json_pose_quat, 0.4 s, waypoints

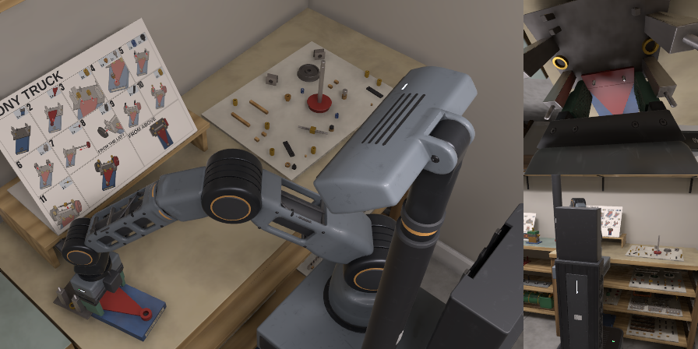R 477 339 36, -3 -1 -100, 26 -97 0, 68. Base. Camera -205 616 1186, 43 -49 -76, -75 -66 0
{"arm": {"position": [0.477, 0.339, 0.036], "rotation": [0.002, 0.991, 0.132, -0.014], "gripper": 0.068}, "base": [0.000, 0.000, 0.000]}

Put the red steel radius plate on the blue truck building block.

{"arm": {"position": [0.477, 0.339, 0.034], "rotation": [0.002, 0.991, 0.133, -0.014], "gripper": 0.083}}
